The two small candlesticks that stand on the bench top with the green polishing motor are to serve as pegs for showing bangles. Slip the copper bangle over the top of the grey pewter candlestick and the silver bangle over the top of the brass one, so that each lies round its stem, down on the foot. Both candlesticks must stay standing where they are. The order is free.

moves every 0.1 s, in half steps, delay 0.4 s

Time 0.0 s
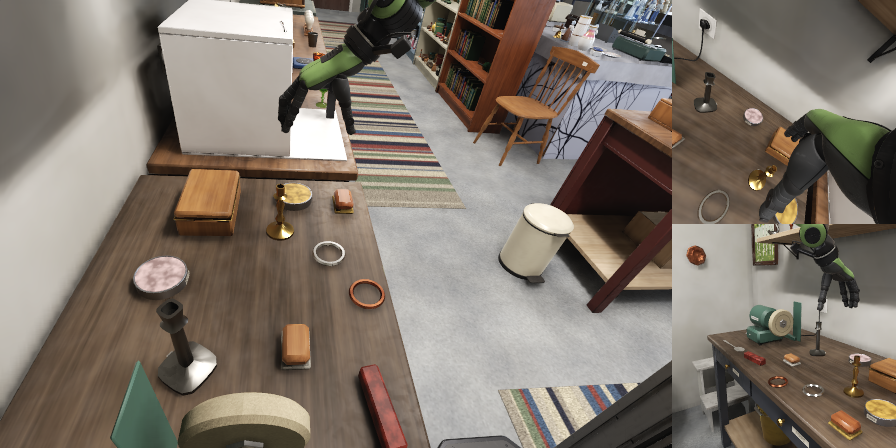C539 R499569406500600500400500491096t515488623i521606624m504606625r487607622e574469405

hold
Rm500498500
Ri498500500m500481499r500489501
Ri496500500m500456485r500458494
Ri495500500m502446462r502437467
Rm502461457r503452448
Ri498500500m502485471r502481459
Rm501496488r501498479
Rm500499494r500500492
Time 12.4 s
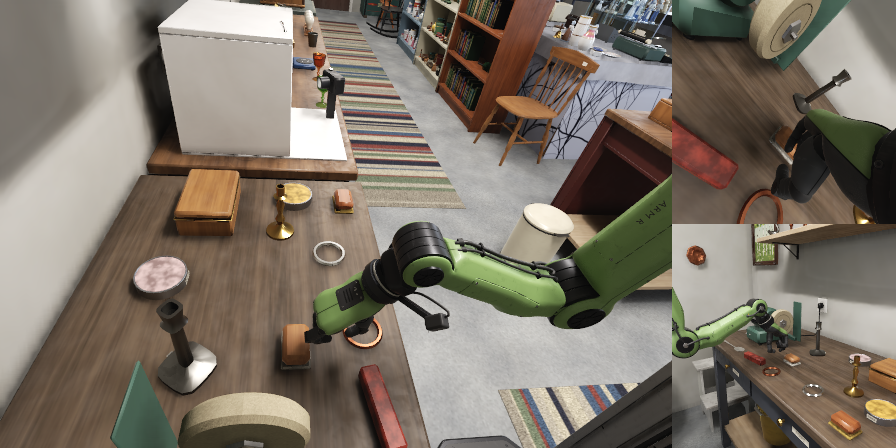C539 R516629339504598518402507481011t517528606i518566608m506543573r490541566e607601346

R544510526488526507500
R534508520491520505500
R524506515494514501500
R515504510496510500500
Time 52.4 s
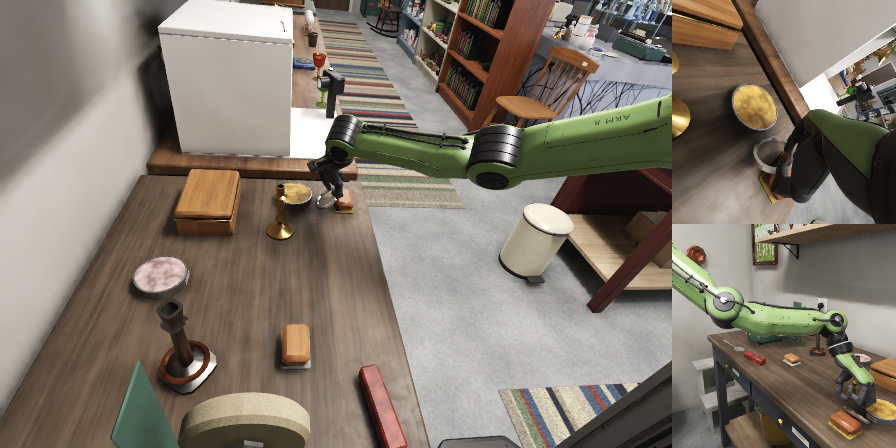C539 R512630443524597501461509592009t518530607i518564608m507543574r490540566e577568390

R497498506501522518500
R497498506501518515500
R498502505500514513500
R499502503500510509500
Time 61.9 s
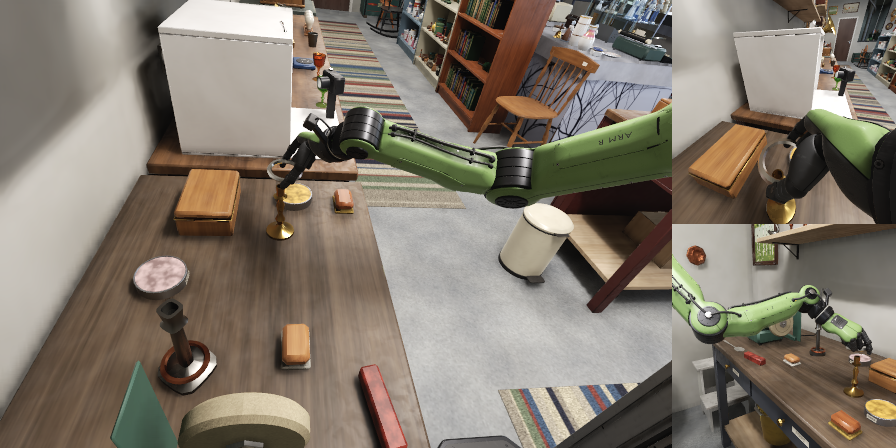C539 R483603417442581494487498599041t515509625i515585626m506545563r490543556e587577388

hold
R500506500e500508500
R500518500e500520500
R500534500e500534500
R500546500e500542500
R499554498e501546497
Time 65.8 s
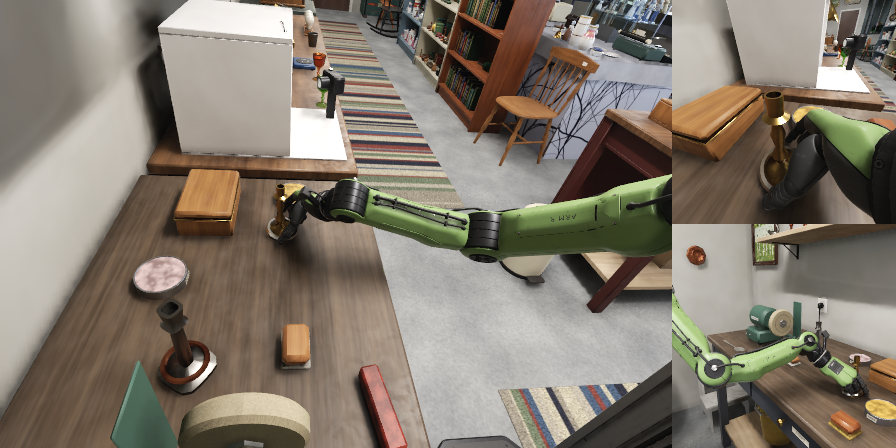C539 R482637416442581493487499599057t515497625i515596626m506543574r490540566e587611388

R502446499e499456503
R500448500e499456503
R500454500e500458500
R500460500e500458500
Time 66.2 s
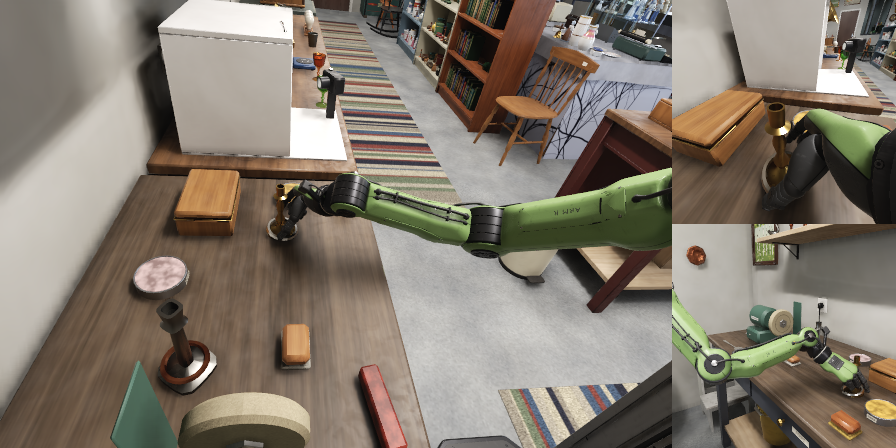C539 R482631416442581493487499599057t515497625i515596626m506543574r490540566e587604388

R500460500e502458499
R500458500e500458500
R500456500e501458502
R500456500e501458502
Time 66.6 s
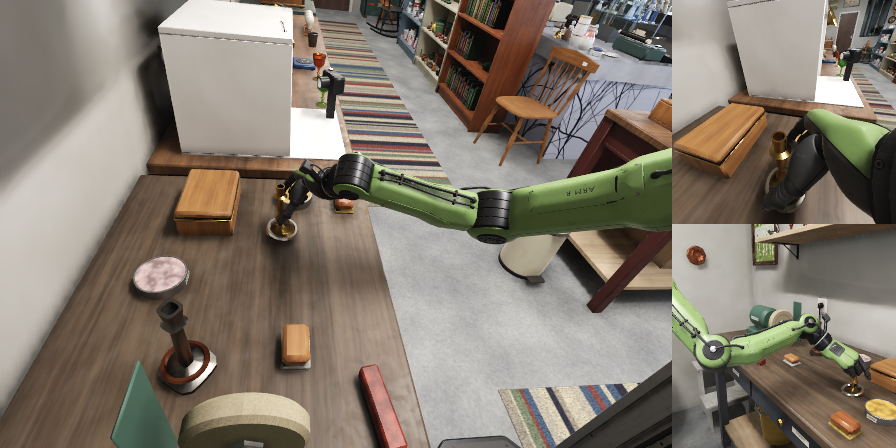C539 R482621416442581493487499599057t515497625i515596626m506543574r490540566e587595388

R500456500e501458502
R502458499e503458501
R502458499e503458501
R500458500e500458500
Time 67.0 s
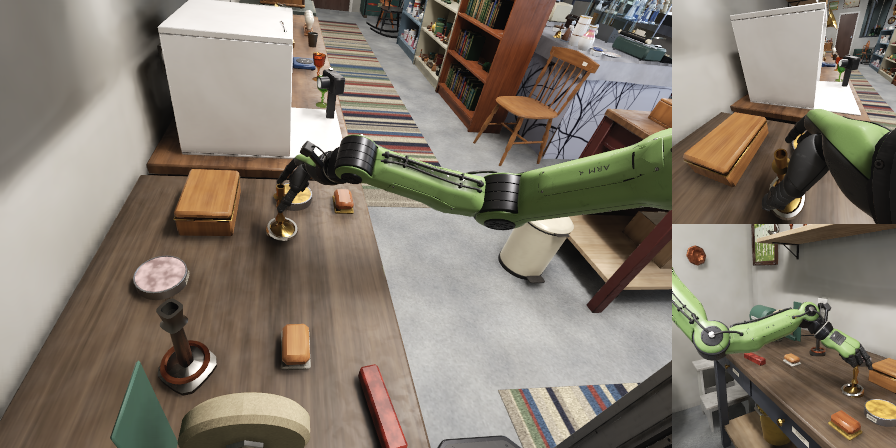C539 R482612416442581493487499599057t515497625i515596626m506543574r490540566e587585388

R500456500e500458500
R500456500e500458500
R500460500e500458500
R500468500e502460499
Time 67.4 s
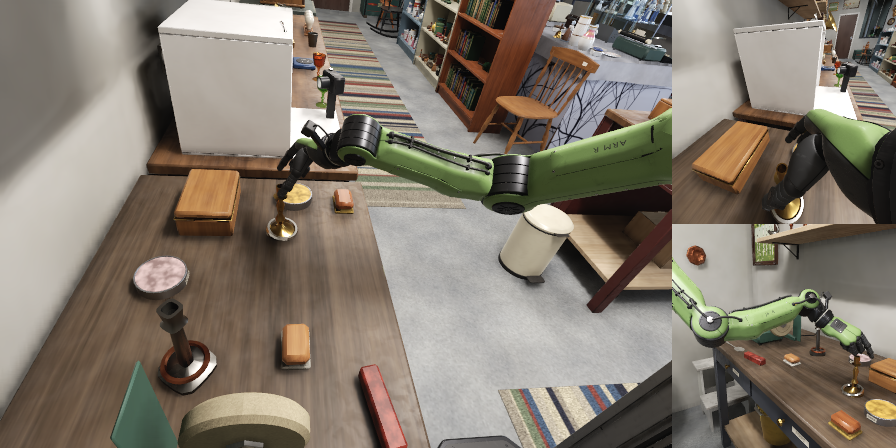C539 R482602416442581493487499599057t515497625i515596626m506543574r490540566e587576388

R500478500e502470499
Re502486499
hold
hold
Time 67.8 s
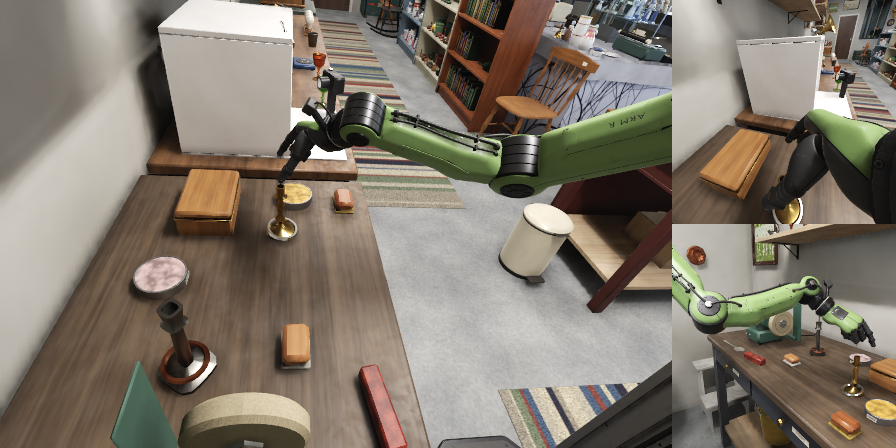C539 R482593416442581493487499599057t515497625i515596626m506543574r490540566e587567388

hold
hold
hold
hold
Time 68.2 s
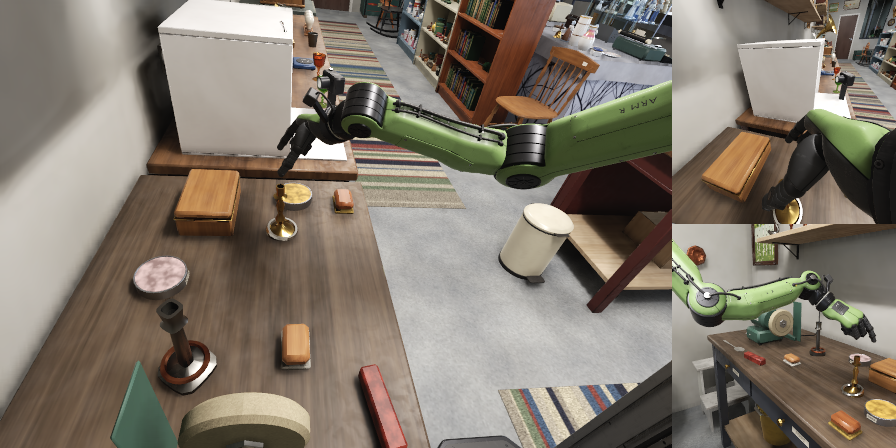C539 R482592416442581493487499599057t515497625i515596626m506543574r490540566e587565388

hold
hold
hold
hold
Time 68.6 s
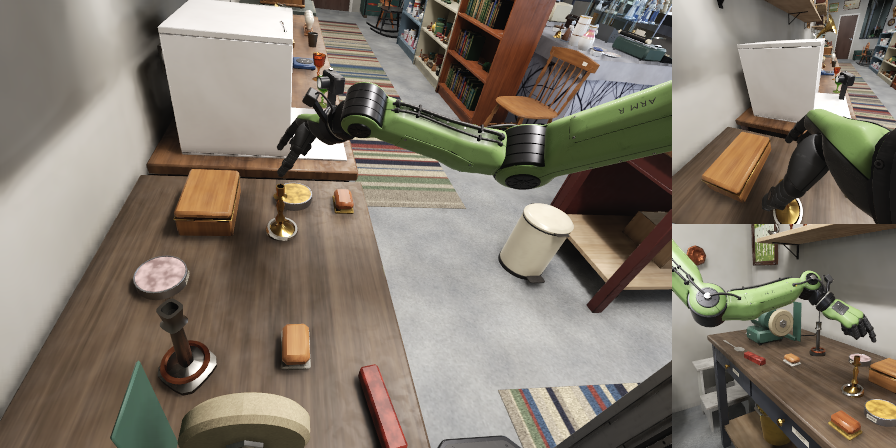C539 R482592416442581493487499599057t515497625i515596626m506543574r490540566e587565388

hold
hold
hold
hold
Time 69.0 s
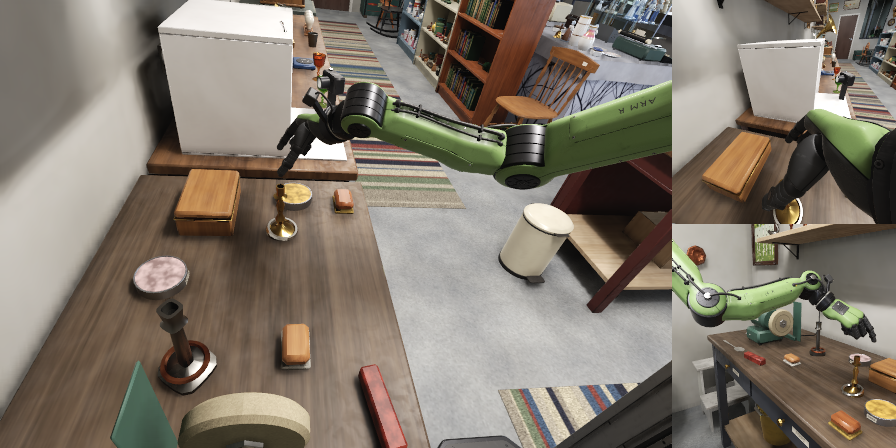C539 R482592416442581493487499599057t515497625i515596626m506543574r490540566e587565388

done
